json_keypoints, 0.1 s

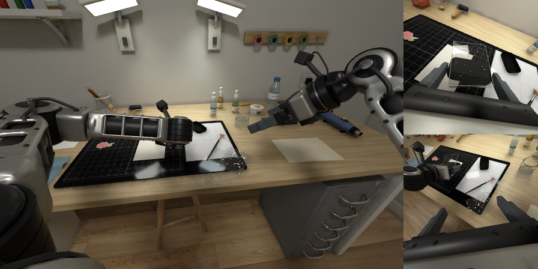R 521 160 202, 5 75 -66, 100 -7 0, 110. L 449 461 80, 43 73 -53, 86 -50 0, 95. Camera 112 54 397, 68 51 -52, 60 -80 0
{"right": {"points": [515.0, 69.7, 281.1, 456.2, 164.2, 202.0, 585.9, 155.7, 202.3]}, "left": {"points": [398.0, 373.5, 143.5, 499.2, 432.4, 80.1, 399.8, 490.4, 79.8]}}

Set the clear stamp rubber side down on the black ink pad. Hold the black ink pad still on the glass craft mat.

{"right": {"points": [515.1, 69.5, 281.0, 456.3, 164.0, 202.0, 586.0, 155.5, 202.3]}, "left": {"points": [404.7, 395.0, 140.1, 490.5, 471.2, 76.7, 392.2, 508.8, 76.3]}}
